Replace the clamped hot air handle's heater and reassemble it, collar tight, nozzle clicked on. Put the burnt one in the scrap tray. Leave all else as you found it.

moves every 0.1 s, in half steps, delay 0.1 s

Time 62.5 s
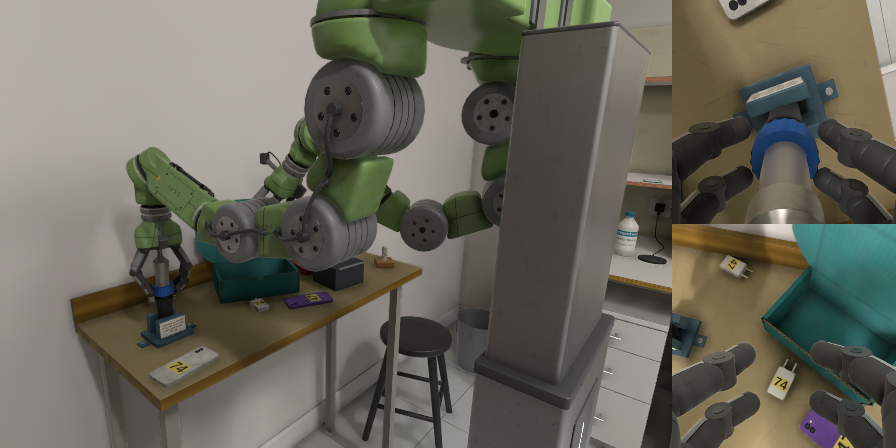C515 R454563502448582526544500590034t518475647i518525646m482525646r482475646e547556467 L405593466500600501407500463042t519529646i518471646m482471647r482529647e464547419

L502498499500566500500
L502498499500538500500
hold
hold
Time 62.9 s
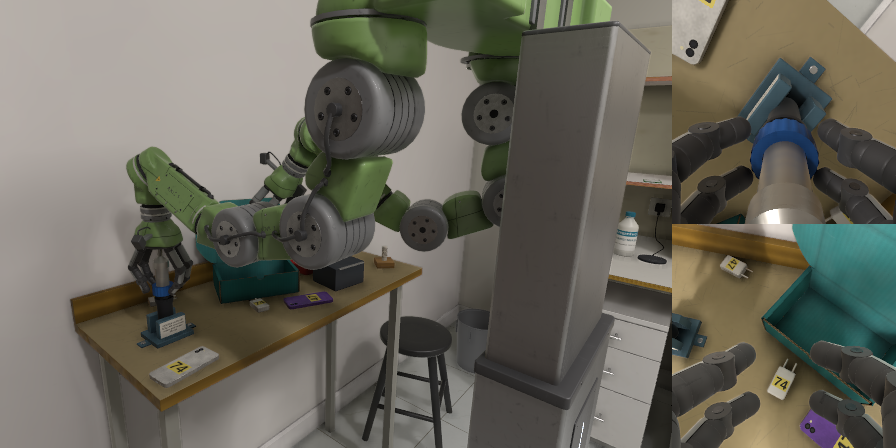C515 R454563502448582526544500590034t518475647i518525646m482525646r482475646e547556467 L405593466500600500401500511042t519529646i518471646m482471647r482529647e464549419

L502498499500500500500
hold
Lt500498501i500502501m500503500r500497500
L502498500500498500500t500496501i500504501m500505500r500494500
Lt500496500i500505500m500505500
L504498501500496500500t500494500i500506500m500505500r500494500
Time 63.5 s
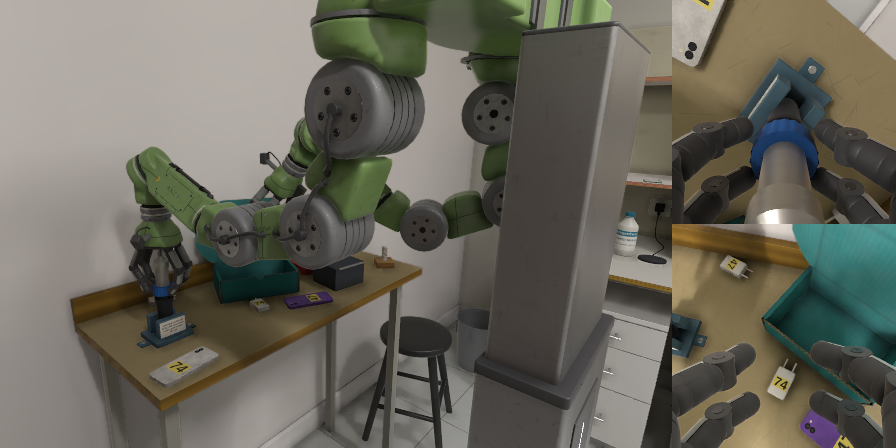C515 R454563502448582526544500590034t518475647i518525646m482525646r482475646e547556467 L405593466500600500401500512037t519526647i518473647m482475647r482525647e464549419

Lt500494500i500506500m500505500r500494500
L502498499t500495500i500506500m500505500r500494500
L502498499500494500500t499500500i500506500m500505500r500499500
L502498499500474500500t500493497i500511496m500510497r500489496
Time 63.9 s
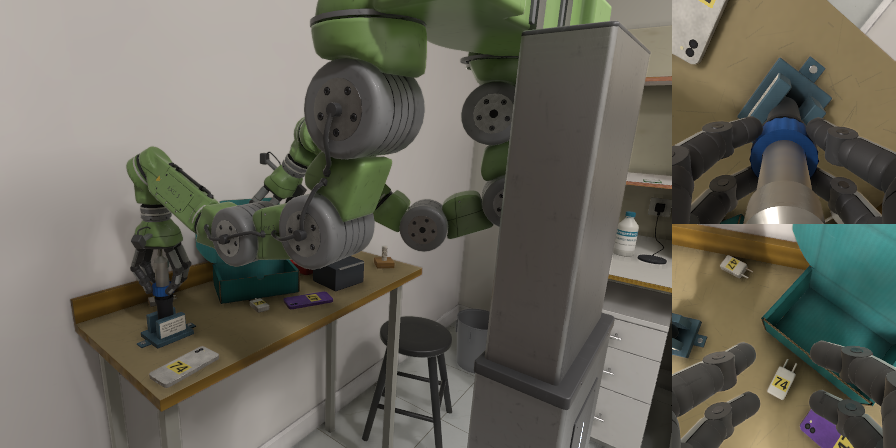C515 R454563502448582526544500590034t518475647i518525646m482525646r482475646e547556467 L405593466500600500400500509027t519522647i518479648m482479647r482521648e464549419

L502500499500452500500t500478491i500529486m500529487r500470486
L502498499500426500500t500466482i500543473m500543473r500455472
L502496499500406500500t500464479i500547468m500546468r500451467
L502496499500398500500t499466480m500545469
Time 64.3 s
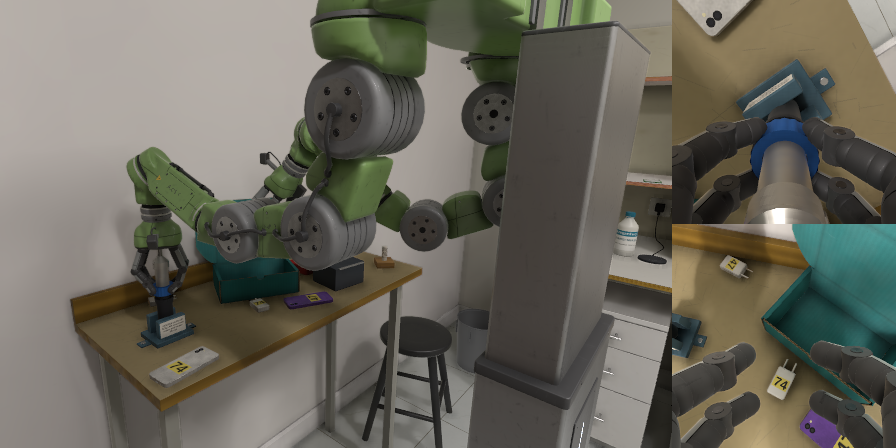C515 R454563503448582526544500590034t518475647i518525646m482525646r482475646e547556467 L405593466500600500408500460020t520518645i518481646m482482646r482518646e464546419

L504496499500396500500t498467481r500454468
L504496499500396500500t497469482r500453468
L504494499500396500500
L504494499500396500500e500488500
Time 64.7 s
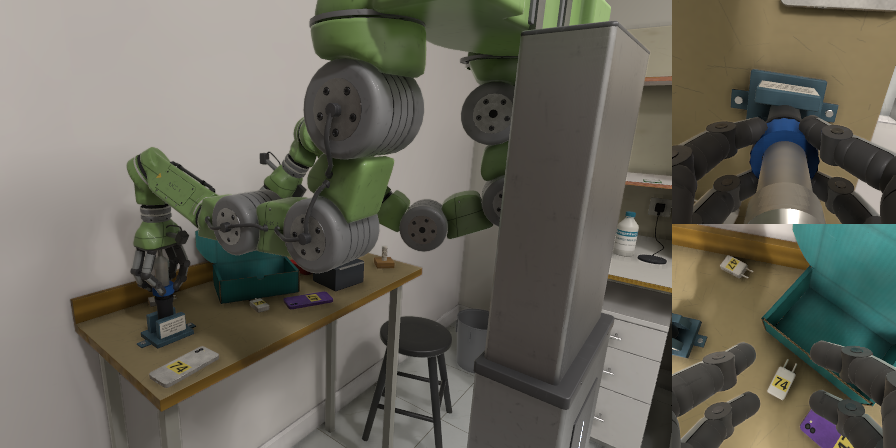C515 R454563502448582526544500590034t518475647i518525646m482525646r482475646e547556467 L405593466500600500453500412019t521517645i518482646m482482646r482518646e465543419

L504494499500396500500
L504494499500396500500
L504494499500396500500
L504494499500396500500
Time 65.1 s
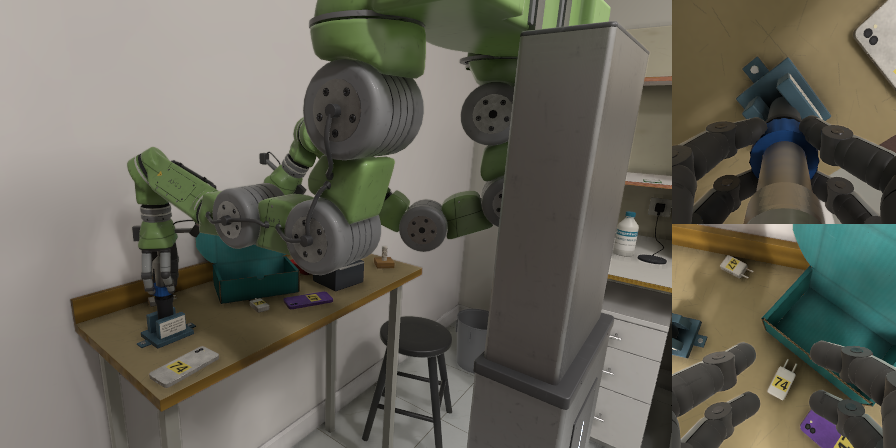C515 R454563502448582526544500590034t518475647i518525646m482525646r482475646e546557467 L404593466500600500526500403019t521517645i518481646m482482646r482518646e465541418

L504494499502396500500
L504494499502396500500
L504494499500396498500e498484501
L504494501500396498500
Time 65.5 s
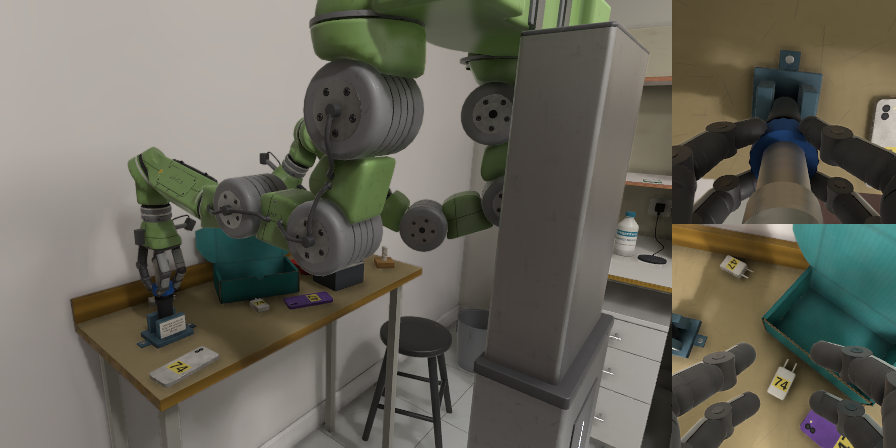C515 R454563502448582526544500590034t518475647i518525646m482525646r482475646e547556467 L405593466500600500590500456019t521517645i518481646m482482646r482518646e466536418

L504494501502396500500e498492501
L504494499502396500500
Re498498501 L504494501500396500500e497500503
L502494500500396500500
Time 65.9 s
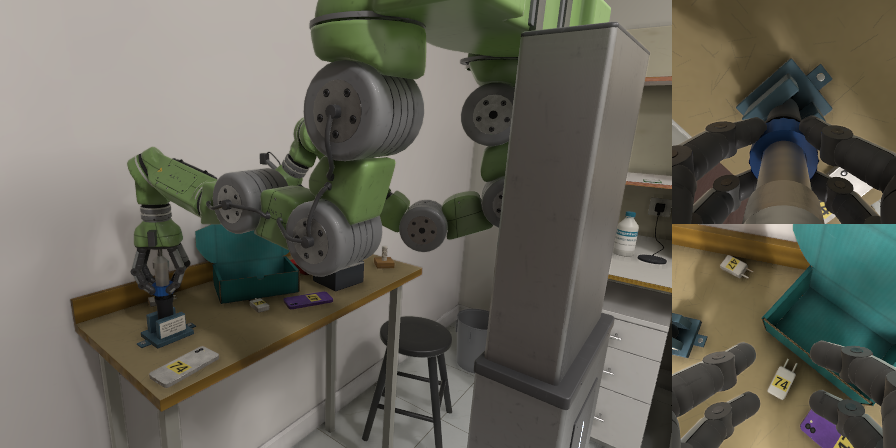C515 R454563502448582526544500590034t518475647i518525646m482525646r482475646e546557467 L405593466500600500598500521019t521517645i518481646m482482646r482518646e466534418

L504494501502396500500i501546468m501545469r501454468
L504494499502396500500i501546468m501545469r501454468
L502494500502398500500i501546468m501545469r501454468
L502494500500414500500i501546468m501545469r501454468
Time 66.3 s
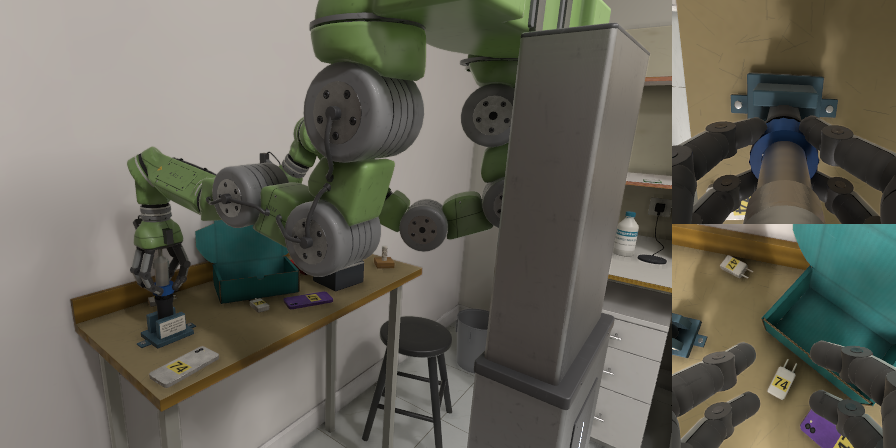C515 R454563502448582526544500590034t518475647i518525646m482525646r482475646e547556467 L405593466500600500557500582019t521517645i518481646m482482646r482518646e466532418

L502494500500432500500i501546468m501545469r501454468
L502494500501460502500i502546469m502545469r502454468
L502494499501486502500i502546468m502545469r502454468
Li502546468m502545469r502454468
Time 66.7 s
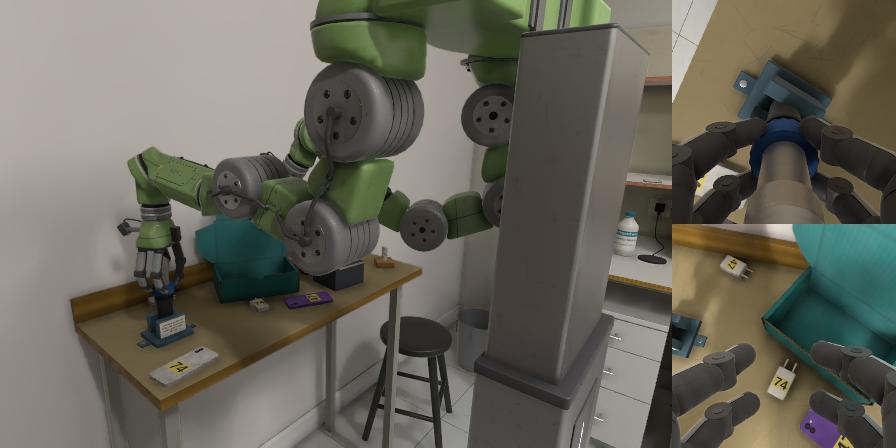C515 R454563502448582526544500590034t518475647i518525646m482525646r482475646e547556467 L405593466500600500519500598019t521517645i518481646m482482646r482518646e466529418

Li502546468m502545469r502454468
Lt497476488i502538479m502536479r502462479
Lt499491497i501514495m501514495r501486495
L502494500500502500500t500501500i500500501m500500501r500501500e497506503
L502496500500504500500i500499500m500499500
Lt500501499i500500499m500499499r500501499
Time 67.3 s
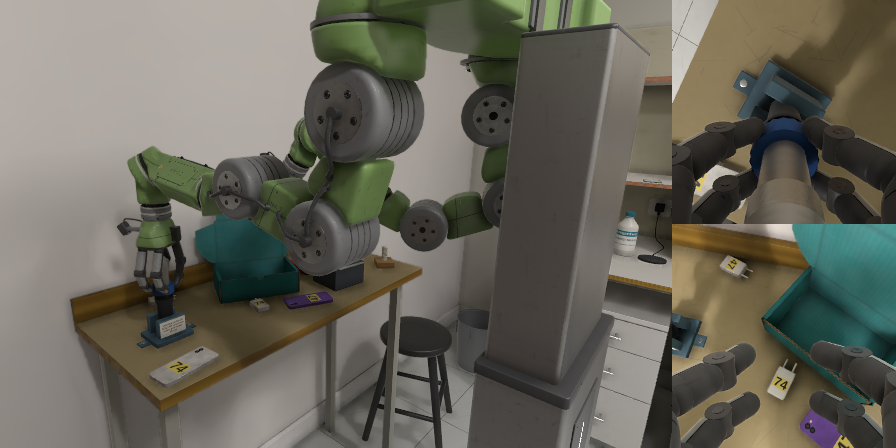C515 R454563502448582526544500590034t518475647i518525646m482525646r482475646e546557467 L405592466500600500520500598025t521519646i518479647m482480647r482521647e466530418

L502498499500504500500t500501499i500500499m500499499r500501499
L502498499500508500500t500505500i500496500m500495500r500505500
L502498499500524500500t499509501i500493500m500491500r500508500
L502498499500546500500t498508501i500493500m500490500
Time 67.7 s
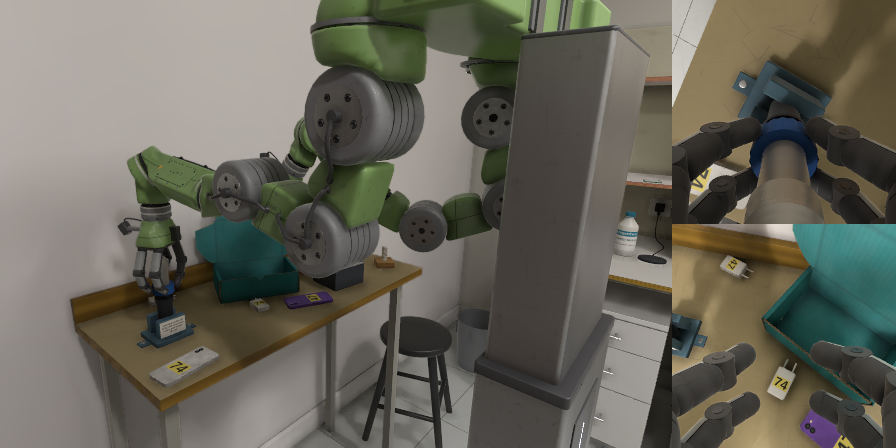C515 R454563502448582526544500590034t518475647i518525646m482525646r482475646e546557467 L405592466500600500523500597029t521522645i518477647m482478646r482523646e466530418

L504500499500570500500t498504501i500496500m500495500r500503500
L504500499500588500500i500499500m500499500
L502500499500598502500
L502500499500600502500
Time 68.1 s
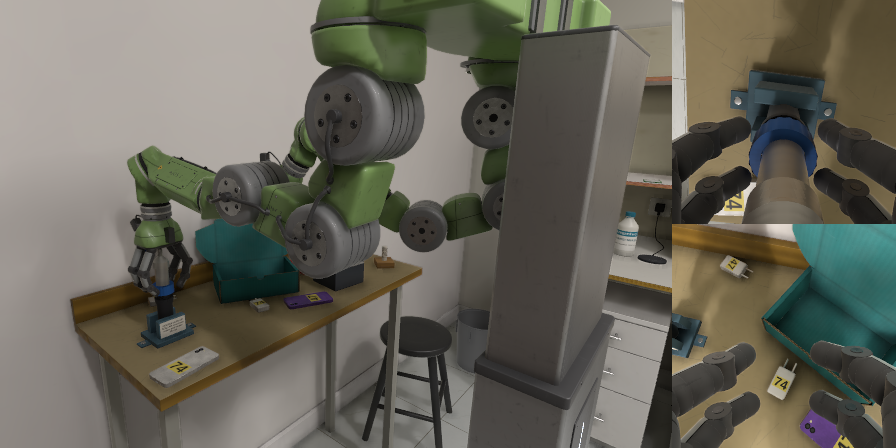C515 R454563502448582526544500590034t518475647i518525646m482525646r482475646e546557467 L405592466500600500565500576042t519529647i518471647m482470646r482529646e466532418

L502500499500600500500
L502498500500600500500
L502498500500600500500
L502498499500600500500
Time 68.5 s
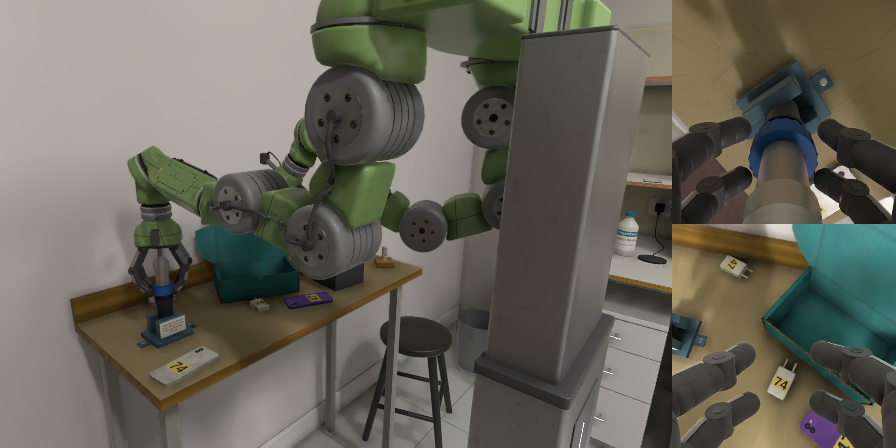C515 R454563502448582526544500590034t518475647i518525646m482525646r482475646e546557467 L405592466500600500599500514042t518529647i518471647m482471646r482529646e466535418

L502498499500600500500
L502498499500596500500
L502498499500582500500
L502498499500564502500
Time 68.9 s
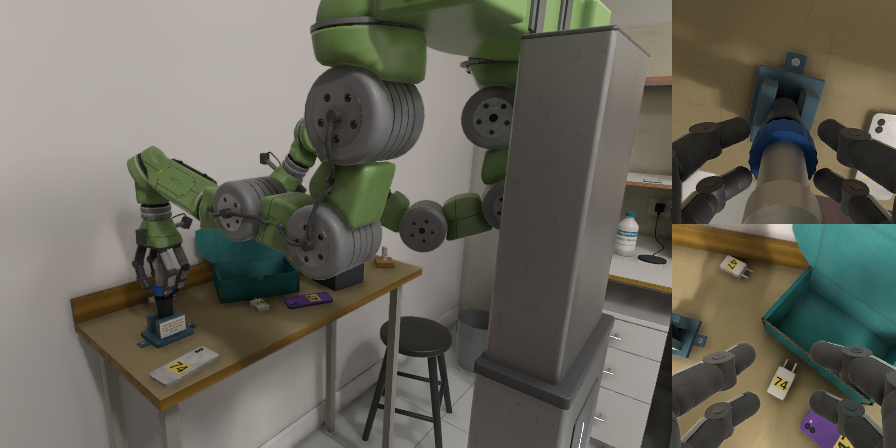C515 R454563502448582526544500590034t518475647i518525646m482525646r482475646e546557467 L405592466500600500579500438042t518529647i518471647m482471646r482529646e465539418

L502498499500538502500
hold
hold
hold
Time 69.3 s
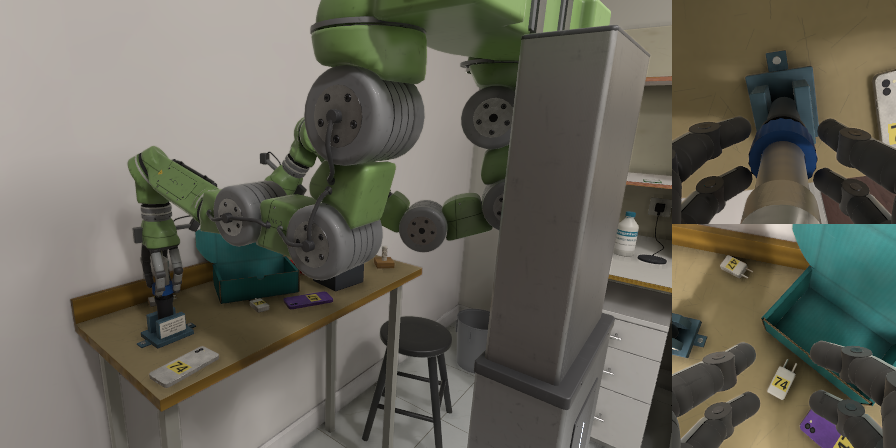C515 R454563502448582526544500590034t518475647i518525646m482525646r482475646e546557467 L405592466499600500562501422042t518529647i518471647m482471646r482529646e465540418

L502498500500498500500t500495500i500505500m500504500r500496500
hold
L502500499500496500500t500495500i500505500m500504500r500496500
L502500499t500495500i500505500m500504500r500496500
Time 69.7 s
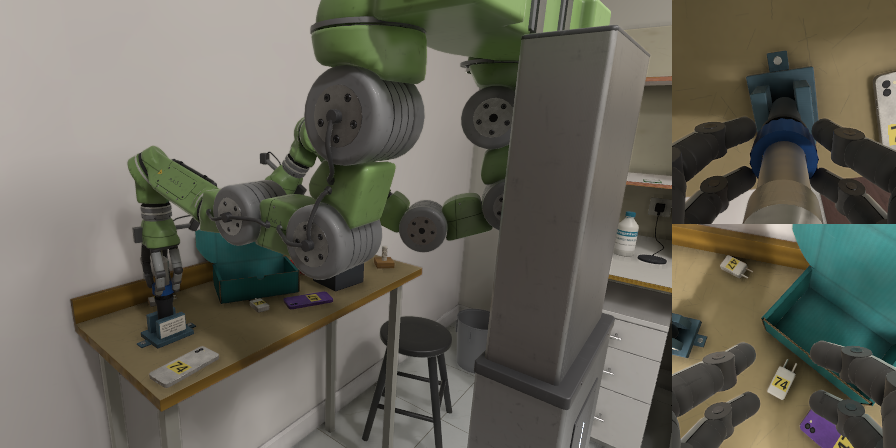C515 R454563502448582526544500590034t518475647i518525646m482525646r482475646e546557467 L405592466499600500564501423033t518524647i518475647m482474646r482525646e465539418

L502498499500496500500t500495500i500505500m500504500r500496500
L502498500500494500500t500495500i500505500m500504500r500496500
L502498500500476500500t500499500i500505500m500504501r500496501
L502498499500454500500i500500499m500504500r500501500
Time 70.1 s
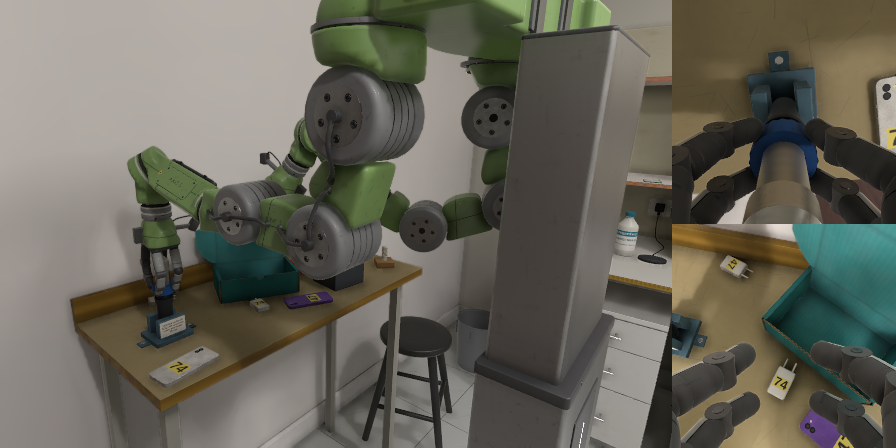C515 R454563502448582526544500590034t518475647i518525646m482525646r482475646e546557467 L405592466500600500567500426025t518520647i518479647m482478646r482522647e465539418

L502498499500428500500t500497499i500503499m500501499r500498499
L502498499500410500500t500483494i500522491m500520492r500479492
L502496499500402500500t500471486i500539479m500536481r500461480e498488501
L502498499502400500500t500464479i500548467m500546470r500453469e498498501
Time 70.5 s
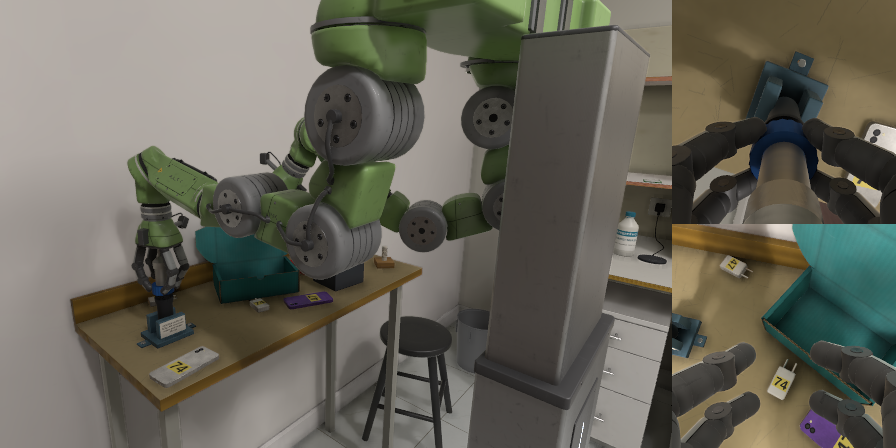C515 R454563502448582526544500590034t518475647i518525646m482525646r482475646e546557467 L405592466500600500598500481019t519517646i518482646m482481645r482518646e465536418

L502498500502400500500
Re498498501 L502498499500400500500t498468481e498500501
L502496499500400500500i500546469r500456470
L502498500500400500500
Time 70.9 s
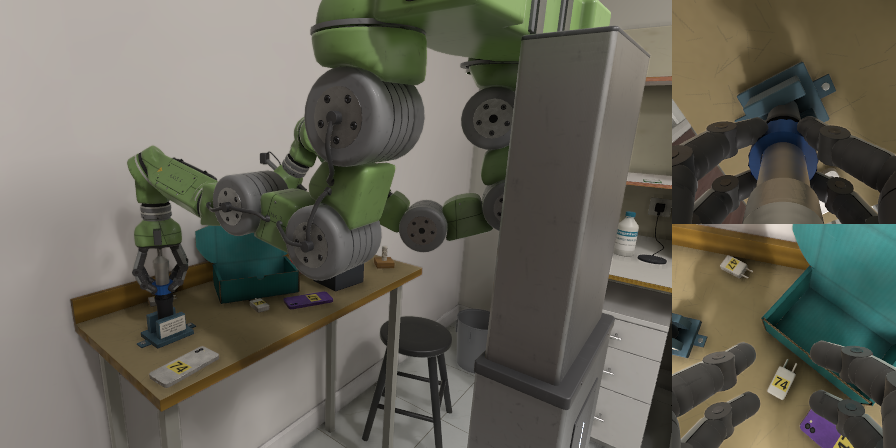C515 R454563502448582526544500590034t518475647i518525646m482525646r482475646e546557467 L405592466500600500590500543018t520515645i518482646m482482645r482518645e465535418

L502496500500400500500
L504498499500402500500
L502496499502416500500
L502498499502436500500
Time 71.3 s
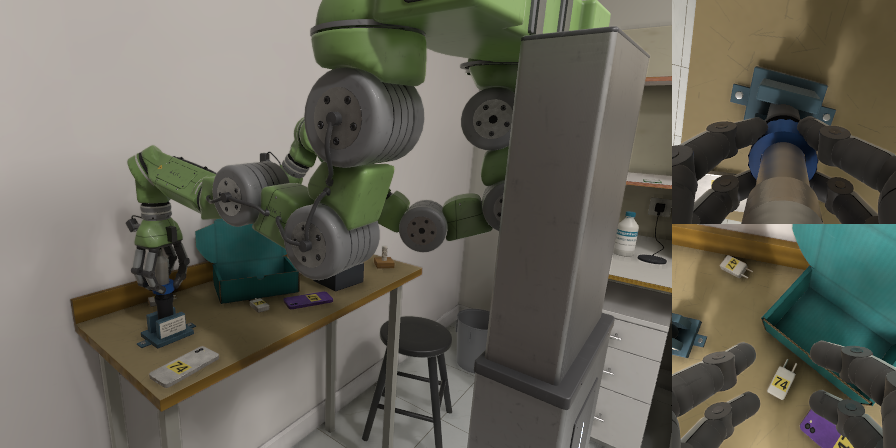C515 R454563502448582526544500590034t518475647i518525646m482525646r482475646e546557467 L405592466500600500540500592018t520515645i518482646m482482645r482518645e465532418

L502498499500464500500
hold
L502498500500498500500
hold
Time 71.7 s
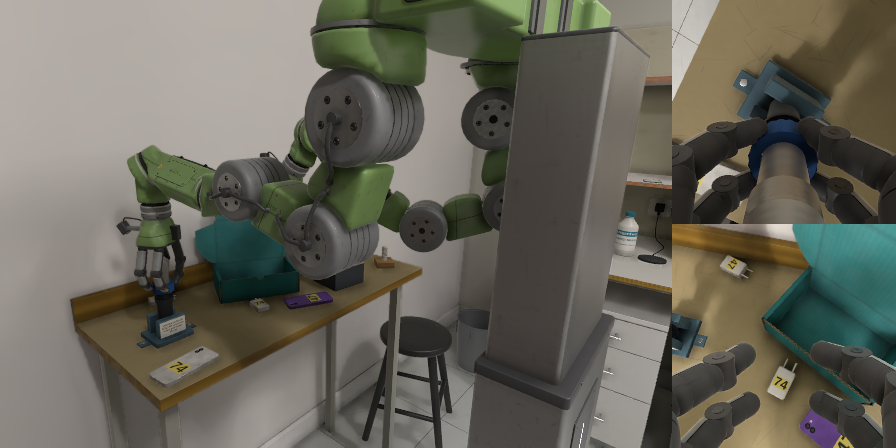C515 R454563502448582526544500590034t518475647i518525646m482525646r482475646e546557467 L405592466500600500518500598017t520515645i518482646m482482645r482518645e466530418

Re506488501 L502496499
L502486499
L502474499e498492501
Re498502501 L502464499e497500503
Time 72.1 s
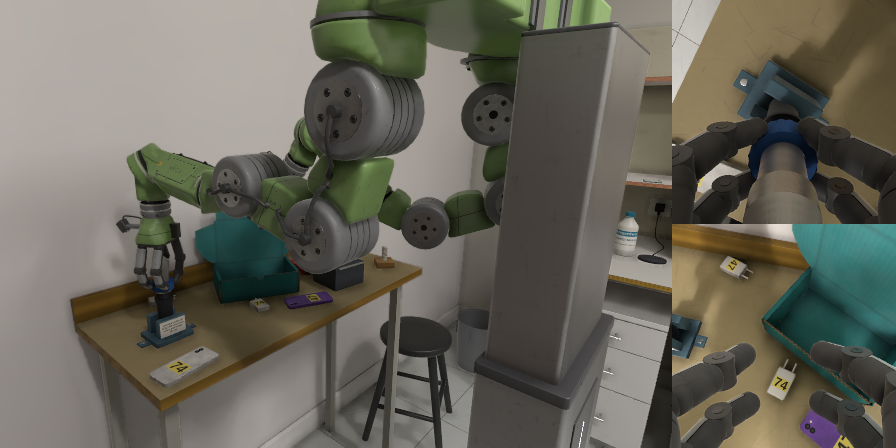C515 R454563502448582526544500590034t518475647i518525646m482525646r482475646e547556467 L405590466500600500518500598017t520515645i518482646m482482645r482518645e466528418

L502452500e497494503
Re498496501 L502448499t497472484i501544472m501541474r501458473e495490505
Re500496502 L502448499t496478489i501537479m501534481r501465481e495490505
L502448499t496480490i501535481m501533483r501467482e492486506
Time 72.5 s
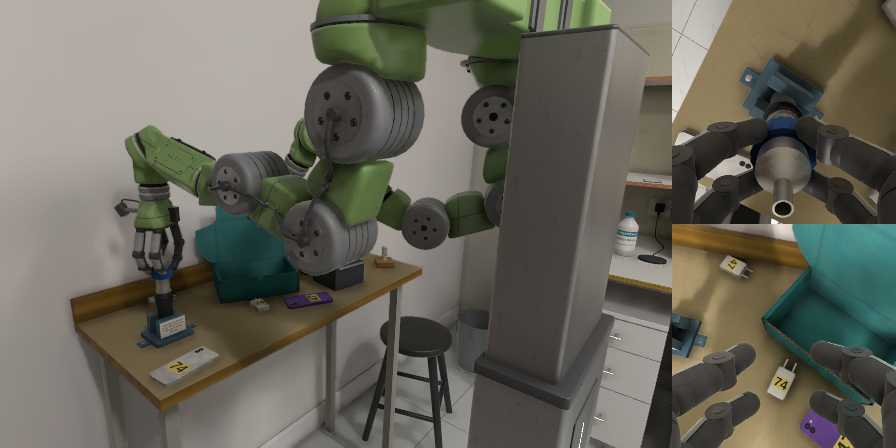C515 R454563502448582526544500590034t518475647i518525646m482525646r482475646e547555467 L405581466500600500518500598015t521514644i518482646m482482645r482517645e465527418

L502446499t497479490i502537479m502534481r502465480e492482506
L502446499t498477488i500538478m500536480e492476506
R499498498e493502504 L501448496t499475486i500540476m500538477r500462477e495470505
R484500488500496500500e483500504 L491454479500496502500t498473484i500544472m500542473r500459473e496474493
